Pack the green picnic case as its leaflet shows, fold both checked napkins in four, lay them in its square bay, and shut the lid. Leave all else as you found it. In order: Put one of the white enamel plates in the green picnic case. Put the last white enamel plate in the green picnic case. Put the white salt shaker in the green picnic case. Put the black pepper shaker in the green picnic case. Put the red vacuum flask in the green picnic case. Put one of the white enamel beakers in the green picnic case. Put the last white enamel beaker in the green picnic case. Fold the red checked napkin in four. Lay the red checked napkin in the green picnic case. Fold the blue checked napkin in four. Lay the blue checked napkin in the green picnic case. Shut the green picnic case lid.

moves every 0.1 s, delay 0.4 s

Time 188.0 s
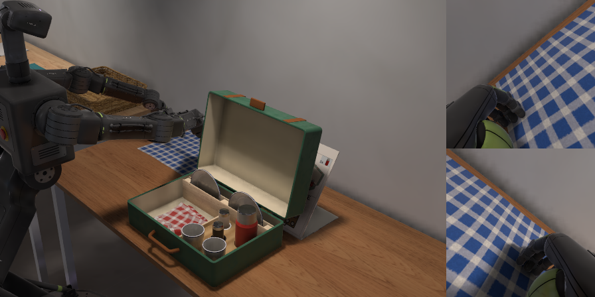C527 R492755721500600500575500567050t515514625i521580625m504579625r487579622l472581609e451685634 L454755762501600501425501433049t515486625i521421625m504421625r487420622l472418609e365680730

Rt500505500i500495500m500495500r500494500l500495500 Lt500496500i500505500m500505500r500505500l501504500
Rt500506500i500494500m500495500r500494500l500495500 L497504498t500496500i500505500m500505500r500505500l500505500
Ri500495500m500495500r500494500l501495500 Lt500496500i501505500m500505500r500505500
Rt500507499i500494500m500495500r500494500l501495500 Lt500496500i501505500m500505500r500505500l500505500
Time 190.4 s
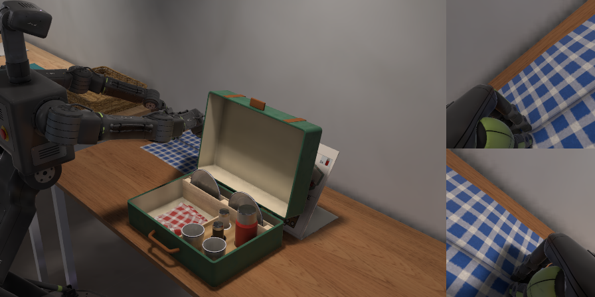C527 R492755721500600500575500567000t515538626i519551626m504551626r487547621l472549609e451684634 L454755762500600500425500433000t515461625i521448626m504451626r487453622l473451610e365679730

hold
hold
hold
hold
hold
hold
hold
L498504498
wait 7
R498496498 L498496498
R498488498 L498489498
R500482498 L498482499
R499481498 L498481498
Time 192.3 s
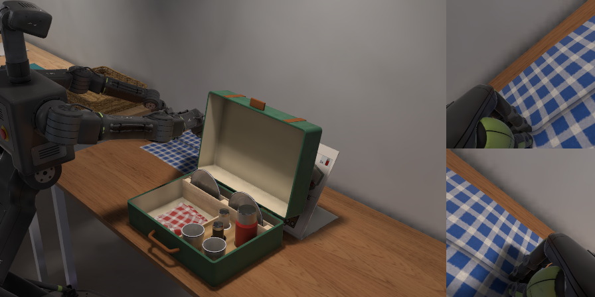C527 R492755721499600500575500567000t516537626i523550626m504551626r487547621l472549609e451684634 L454755762500600500426500433000t515461626i521449626m504452626r487453622l473451610e365679730

R498487497 L498486499
hold
L499499499
R500499499
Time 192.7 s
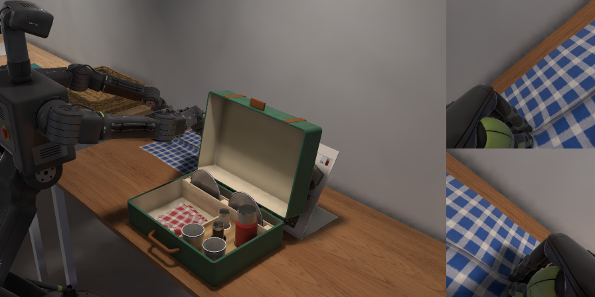C527 R492751721499600500575501567000t516537626i523549625m504551626r487547621l472549609e453682632 L454752762499600500425500433000t515461626i521449626m504452626r487453622l473451610e364677732

L499499499
hold
hold
R497492497 L497491497
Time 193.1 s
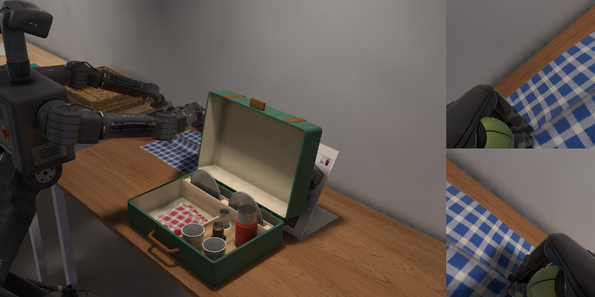C527 R492748720499600500575501567000t516537626i523549625m504551626r487547621l472549609e454681631 L454749762500600500425500433000t515461626i521449626m504452626r487453622l473451610e363675732

R495483495 L495483495
R491470492 L492470492
R488461490 L490461488e486475511
R487455489 L488454488e485471511
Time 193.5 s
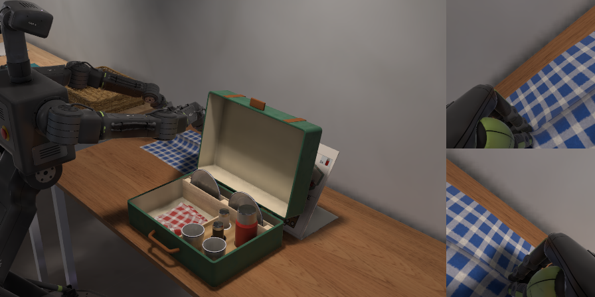C527 R492748720499600500575501567000t516537626i523549625m504551626r487547621l472549609e454681631 L454749762500600500425500433000t515461626i521449626m504452626r487453622l473451610e363675732

R486452489e511474487 L487452487500500500500
R486453488e509474489 L487453487
R486455488500499499500 L488454487500500499500
R484470486501499498500 L486468485501500498500
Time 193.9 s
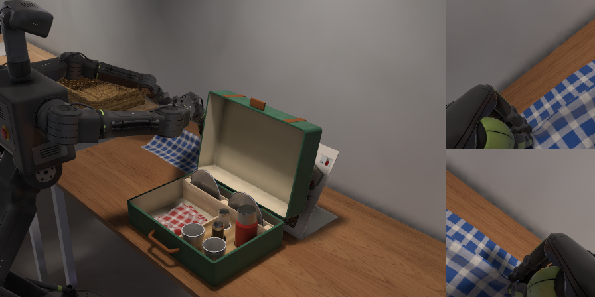C527 R488735718500600500575500566000t516537626i523549625m504551626r487547621l472549609e459675625 L450735759500600500425500433000t515461626i521449626m504452626r487453622l473451610e358668737

R483485485503500497500 L484483484503500497500
R481506483505500495500 L482504483505500495500
R479522481506500493500 L480521481507500493500
R477530479507500492500e505517482 L478530479507500492500
